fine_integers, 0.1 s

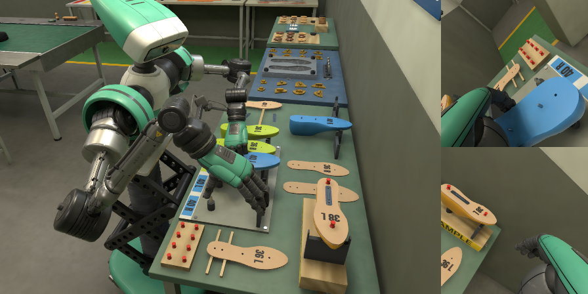R 429 -430 332, 0 0 -100, 100 0 0, 96, tips 15 -12 123, 21 106 124, 4 106 125, -13 107 122, -28 104 102. L 355 -45 134, 15 1 -99, 0 100 1, 59, tips 15 -7 125, 24 -80 125, 7 -82 125, -10 -43 56, -22 -42 51. Base. Camera 530 -924 802, -20 80 -56, 97 23 -3
42943,-42959,33183,-22209,-22208,9,9600,1494,-1202,12307,2112,10563,12425,394,10631,12533,-1255,10666,12163,-2808,10437,10222,35511,-4548,13362,-64,29864,85,5915,1518,-699,12457,2351,-7984,12536,654,-8244,12538,-1023,-4280,5551,-2188,-4162,5056,0,0,0

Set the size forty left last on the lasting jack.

42909,-42967,33203,-22212,-22211,0,9600,1492,-1201,12307,2112,10562,12425,393,10631,12533,-1256,10666,12164,-2809,10436,10223,35503,-4524,12166,-69,29842,81,4439,1613,-3760,11958,2281,-6422,12341,550,-6776,12223,-1038,-4307,5516,-2113,-4079,5111,-2,1,-2
